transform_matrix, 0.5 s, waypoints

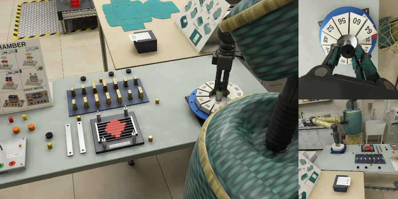R 557 -372 142, -1 0 -100, -70 71 0, 35. Base. Camera -159 391 899, 66 -39 -64, -51 -86 -1
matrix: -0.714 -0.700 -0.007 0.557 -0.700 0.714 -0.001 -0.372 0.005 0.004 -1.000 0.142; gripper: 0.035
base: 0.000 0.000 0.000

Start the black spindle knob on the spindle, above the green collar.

matrix: -0.967 0.256 -0.006 0.558 0.256 0.967 -0.001 -0.371 0.005 -0.003 -1.000 0.141; gripper: 0.026
